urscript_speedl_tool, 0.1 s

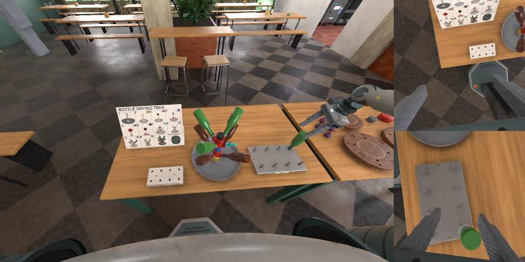R 591 551 465, -30 95 11, 23 -4 97, 72. L -385 95 290, 0 100 0, 100 0 7, 128. Base. Camera 819, 0 77 64, 100 0 0

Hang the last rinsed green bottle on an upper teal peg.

speedl(in_tool([-0.160, 0.093, 0.035, -0.04, 0.20, 0.38]), a=5) # right
rq_move(112) # right
speedl(in_tool([0.000, 0.000, 0.000, 0.00, 0.00, 0.00]), a=5) # left
rq_move(0) # left
set_base([0.000, 0.000, 0.00])
